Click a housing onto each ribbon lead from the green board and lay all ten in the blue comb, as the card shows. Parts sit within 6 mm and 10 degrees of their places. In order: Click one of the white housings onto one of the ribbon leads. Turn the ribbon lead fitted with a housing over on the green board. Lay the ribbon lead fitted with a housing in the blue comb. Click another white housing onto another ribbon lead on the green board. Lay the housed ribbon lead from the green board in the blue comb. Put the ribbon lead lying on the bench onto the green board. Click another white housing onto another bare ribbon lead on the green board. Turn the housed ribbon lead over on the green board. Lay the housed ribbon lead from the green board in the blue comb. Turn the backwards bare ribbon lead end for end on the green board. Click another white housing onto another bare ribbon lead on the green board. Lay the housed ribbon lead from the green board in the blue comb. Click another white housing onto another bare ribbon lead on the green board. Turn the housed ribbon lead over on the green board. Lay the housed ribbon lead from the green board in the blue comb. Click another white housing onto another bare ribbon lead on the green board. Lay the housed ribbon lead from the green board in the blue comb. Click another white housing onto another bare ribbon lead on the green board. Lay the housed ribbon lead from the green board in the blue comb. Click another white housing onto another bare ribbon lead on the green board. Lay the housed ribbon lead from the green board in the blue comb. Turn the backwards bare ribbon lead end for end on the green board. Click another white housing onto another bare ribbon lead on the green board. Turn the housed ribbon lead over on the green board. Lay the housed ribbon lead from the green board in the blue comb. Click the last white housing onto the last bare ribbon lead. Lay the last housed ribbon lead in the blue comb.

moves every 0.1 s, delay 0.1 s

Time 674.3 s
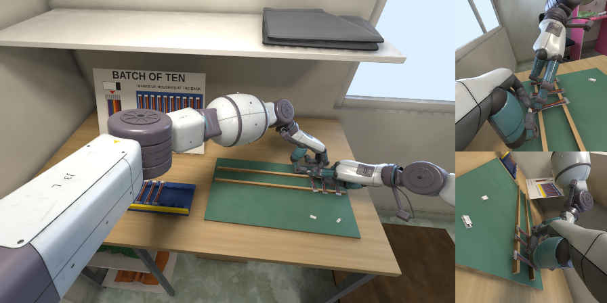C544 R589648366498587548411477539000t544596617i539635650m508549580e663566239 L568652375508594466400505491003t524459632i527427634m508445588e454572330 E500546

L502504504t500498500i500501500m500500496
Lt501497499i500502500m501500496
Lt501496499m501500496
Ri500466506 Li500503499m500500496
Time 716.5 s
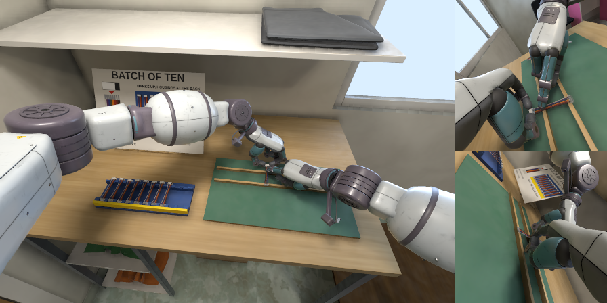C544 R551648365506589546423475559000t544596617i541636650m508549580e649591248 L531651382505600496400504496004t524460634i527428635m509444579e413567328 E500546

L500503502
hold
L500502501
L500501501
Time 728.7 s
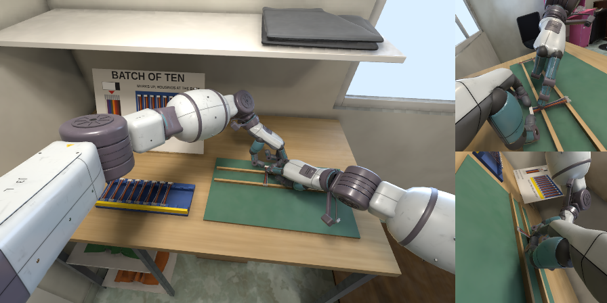C544 R550648365505589546423474558000t544596617i541635650m508549580e649592248 L532652381500595469401504513010t524463633i526421635m508446590e432573329 E500546

R501508501 L500499501m500500502
hold
Ri503482504
Ri502484504
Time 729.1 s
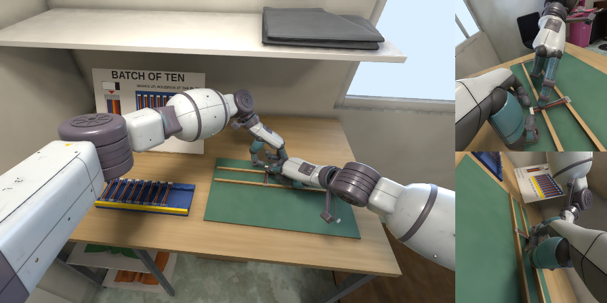C544 R550647366507589545423477559000t544596617i542632651m508549580e649591249 L532652381500595469401504513010t524463633i526421635m508446592e431573329 E500546

hold
Ri501485503
Ri501485503
R502510499i501486503
R502508500i501487503
R501506500
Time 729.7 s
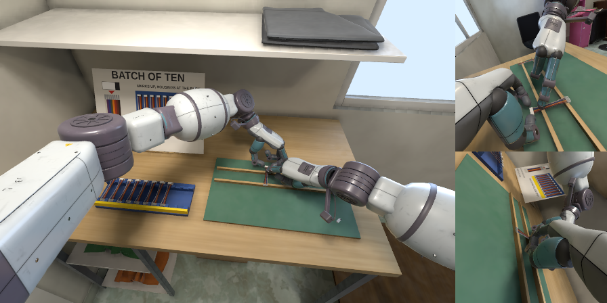C544 R550647366508589544422478559000t544596617i542633651m508549580e649591249 L532652381500595469401504513010t524463633i526421635m508446592e431573329 E500546

R501505500i501488503
R501505500
Ri500490503
hold
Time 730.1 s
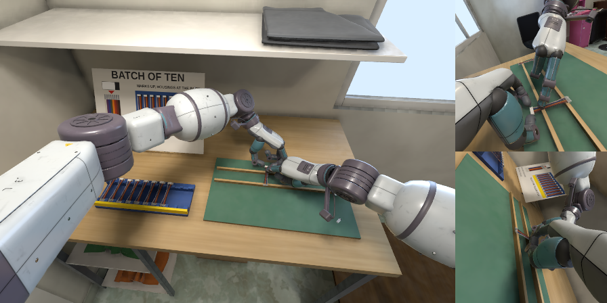C544 R550646366509589544422479559000t544596617i542632651m508549580e649591250 L532652380500595469401504513010t524463633i526421635m508446592e431573329 E500546

Ri500492503
R502506500i500493502
R502504500i500494502
R501502501
R501499501i499495502
R501495500i499496501
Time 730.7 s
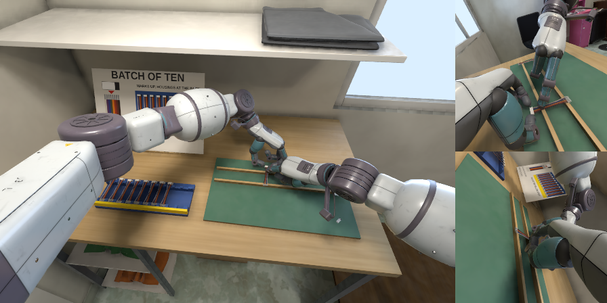C544 R550646366510590543422481559000t544596617i541631652m508549580e648591251 L531652380500595468401504513010t524463633i526421635m508446592e431573328 E500546

R501491500i499496501
R501486500i499502499
R508481498i500508498
R516478495i500508497
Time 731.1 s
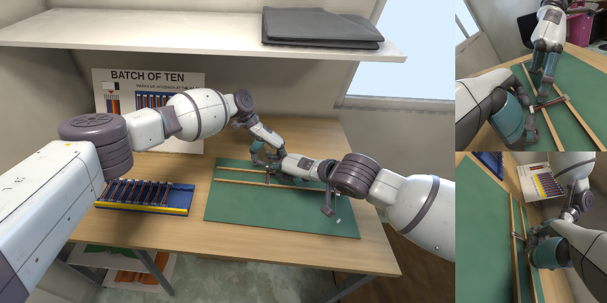C544 R550642365512590542421482559000t544596617i540629652m508549580e650588251 L531652380500595468401504513010t524463633i526421635m508446592e431573328 E500546

R525475491i500505498
R529474489i500502499
R521482492
R508493497
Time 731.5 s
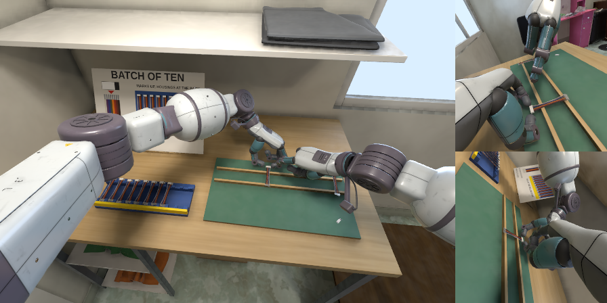C544 R560631362512590543421482559000t544596617i540636650m508549580e657576245 L531652380500595468401504513010t524463633i526421635m508446592e431573328 E500546

hold
hold
hold
hold
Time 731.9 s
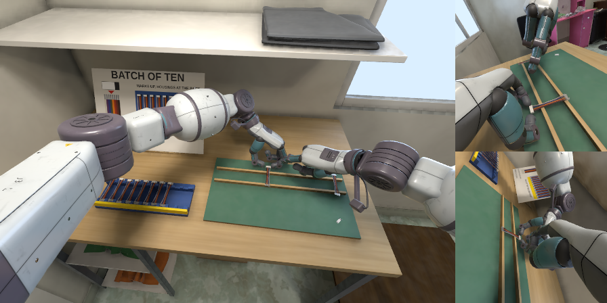C544 R561630362512590542421483559000t544596617i540636650m508549580e657576245 L531652380500595468401504513010t524463633i526421635m508446592e431573328 E500546

hold
R501501499
R501501500
hold
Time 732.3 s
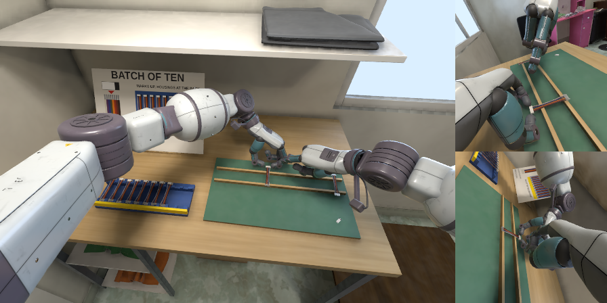C544 R561631361512590542421483559000t544596617i540636650m508549580e657575245 L531652380500595468401504513010t524463633i526421635m508446592e431573328 E500546

hold
hold
R509492496 L501500499499499500500
R517486493 L502500498499498499500
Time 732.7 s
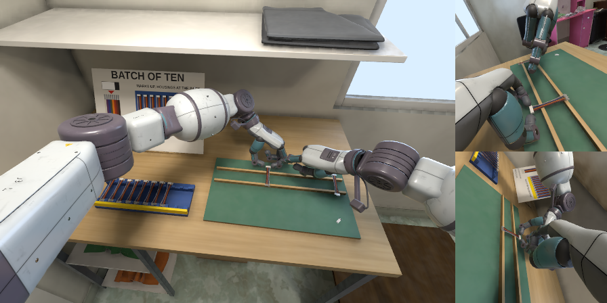C544 R562630361512590542421483559000t544596617i540636650m508549580e658574244 L532652380500595468401504513010t524463633i526421635m508446592e431573328 E500546

R515487494 L502499497500498499500
L502499497500498500500
R500500500
R500501501
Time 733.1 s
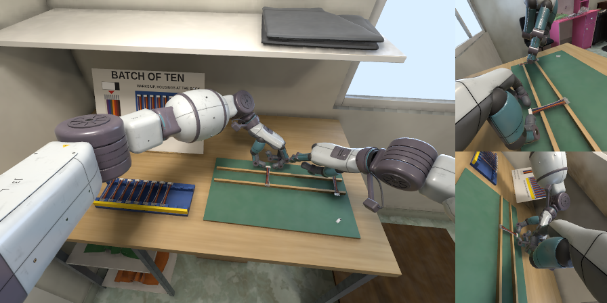C544 R566626360512590542421483559000t544596617i540636650m508549580e660569242 L533652379501595468401505510010t524463633i526421635m508446592e430573328 E500546

hold
hold
L500500499
hold
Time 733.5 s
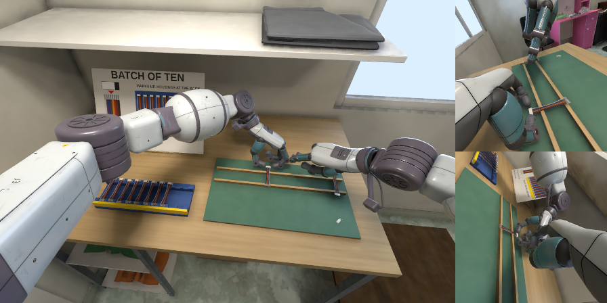C544 R566626359512590542421483559000t544596617i540636650m508549580e660569242 L532652379501595468401505510010t524463633i526421635m508446592e430573328 E500546

Lt500497500i500503500
L499501500501500499500t500495500i500504500
Li500504500
Li500504500
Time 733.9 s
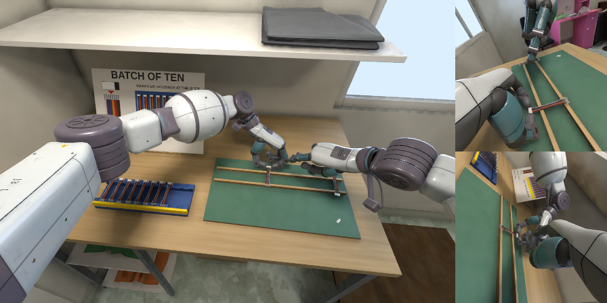C544 R566626359512590542421483559000t544596617i540636650m508549580e660569242 L532652379502595468401506510004t524459633i526424635m508446592e429574328 E500546

Lt500501500i500502500
Lt500500499
Lt501497499i501503499m500500497
Lt501495499i501505498m500500496
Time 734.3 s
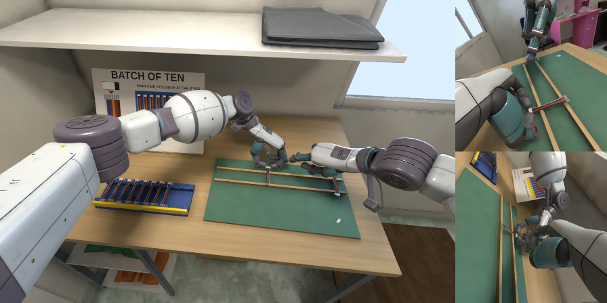C544 R566626359512590542421483559000t544596617i540636650m508549580e660569242 L532652379502595468401506510003t524459632i527426635m508446592e429574328 E500546

Lt501495499m500500496
Li501506498m500500496
Lt501494498m500500496
Lm500500496
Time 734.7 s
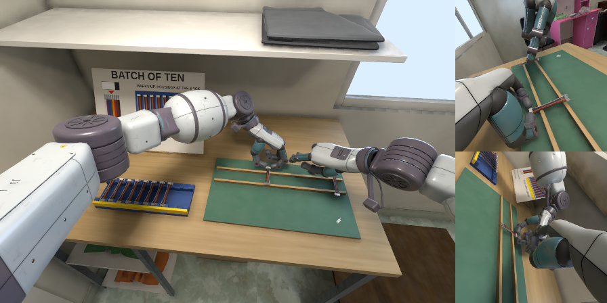C544 R566626359512590542421483559000t544596617i540636650m508549580e660569242 L532652379502595468401506510002t524459633i527427636m508446586e429574328 E500546

Lm500500496
hold
Lt500494497m500500496
L500499499
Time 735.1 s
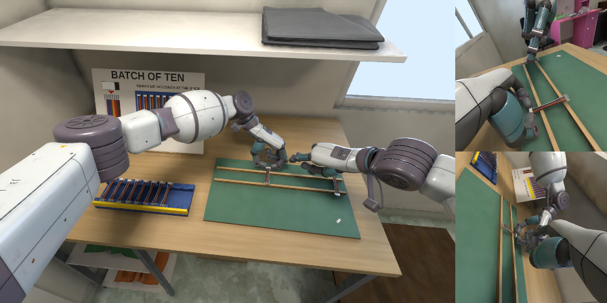C544 R566626359512590542421483559000t544596617i540636650m508549580e660569242 L532652379502595468401506510002t524459633i527427636m508446582e429574328 E500546

L500498499
Lm500498498
hold
hold
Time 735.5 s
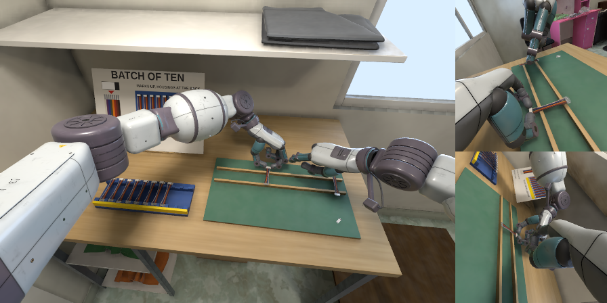C544 R566626359512590542421483559000t544596617i540636650m508549580e660569242 L532651379502595469401506510003t524459633i527427636m508444579e429573328 E500546

L500497500
L500492499
L500484500
L500478500e495486504
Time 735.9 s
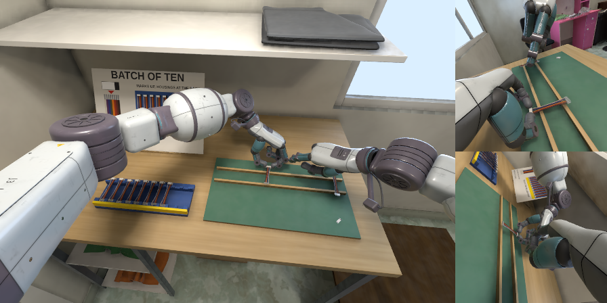C544 R566626359512590542421483559000t544596617i540636650m508549580e660569242 L532648379502595469401506510003t524459633i527427636m508444578e427572328 E500546

L500474500e494483504
L499475500e494485504
L499485500
L500494500
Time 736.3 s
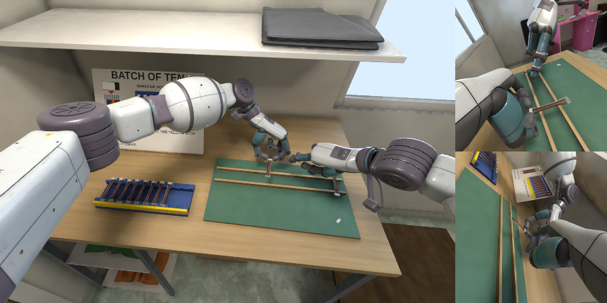C544 R566627359512590542421483559000t544596617i540636650m508549580e660569242 L532639379502595469401506510003t524459633i527427636m508444578e425566330 E500546

hold
hold
Rt500498503i499500500
Rt498481519i494499502m500501502
Rt491443537i489496502m500502506
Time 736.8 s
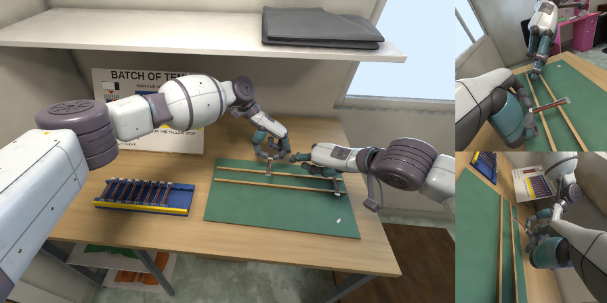C544 R566626359512590542421483559000t544591623i538637650m508550581e660569242 L532639379502595468401506510003t524459633i527427636m508444578e425566330 E500546

Rt482412533i488494503m501503509
Rt484420517i488494502m501501507
Rt485442499m501502506
Rm500503504
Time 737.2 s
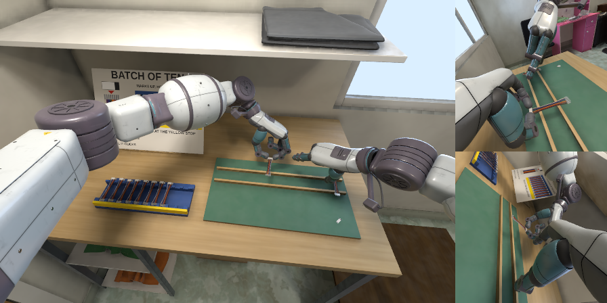C544 R566626359512590542421483559071t526499655i523630653m509552590e660569242 L532639379502595468401506510003t524459633i527427636m508444578e425566329 E500546

hold
Ri499500500
hold
Rt500505501i500499500
Rt500508501i500496501 L500494498
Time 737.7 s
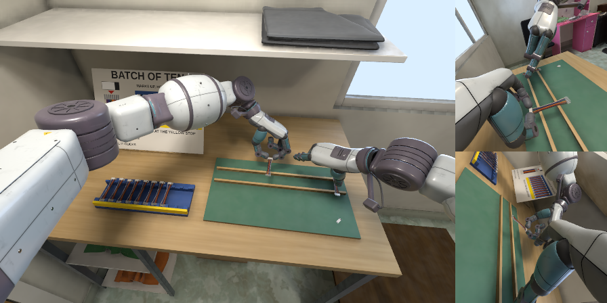C544 R566626359512590542421483559085t522487652i522630653m509555593e660569242 L532639379502595468401506510003t524459633i527427636m508444578e425566330 E500546

Rt500511501i500493502 L499487495500500499500
Rt500510500i500491501 L497480490499499491500
Rt500510500i500490501 L494476484498498482500
Rt500510500i500490500 L491474479497497475500e450528479
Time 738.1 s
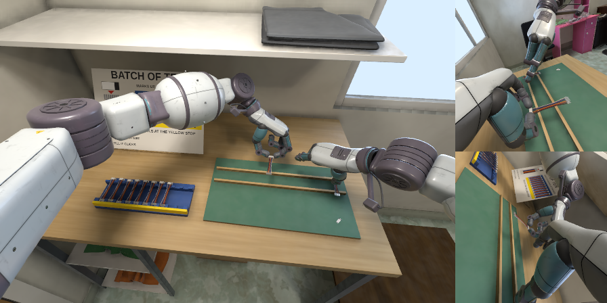C544 R566627359512590542421483559067t522500653i522620655m509555593e660569242 L532633376510594468401513509003t524459633i527427636m508444578e416569327 E500546

Rt499511500i499490500 L491472477497496472500e451534474
Rt500511500i500489500 L491474475497496471500e456542469
Rt500511500i500489500 L492475474497497471500e464547465
R499497498500499502500t500510500i500489500 L492477474497497471500e472549463
